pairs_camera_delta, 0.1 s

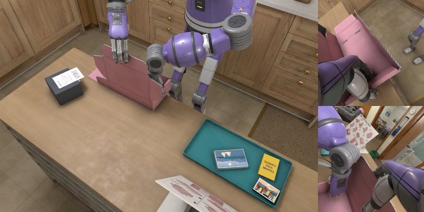R -127 -207 943, 0 62 79, 5 79 -62, 95, tips 15 -8 124, 21 102 125, 4 102 125, -12 102 122. L 1 -47 1092, 41 75 52, 74 6 -67, 28, tips 16 -27 123, 21 -69 125, 4 -71 125, -12 -67 122. Base. Camera 864, 0 -62 -79

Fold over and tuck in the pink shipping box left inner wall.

R: position x=+0 y=+1 z=+0 grip=+1 thumb thumb_x=+0 thumb_y=+0 thumb_z=+0 index index_x=+0 index_y=+0 index_z=+0 middle middle_x=+1 middle_y=+1 middle_z=+1 ring ring_x=+0 ring_y=+0 ring_z=+0 | L: position x=+3 y=+3 z=+2 rotation rx=-0.4 ry=+0.8 rz=-0.8 grip=-17 thumb thumb_x=+1 thumb_y=-10 thumb_z=-2 index index_x=+0 index_y=+7 index_z=-2 middle middle_x=+0 middle_y=+3 middle_z=-1 ring ring_x=+0 ring_y=+2 ring_z=-1 | base forward=+0 left=+0 turn_left=+0.0
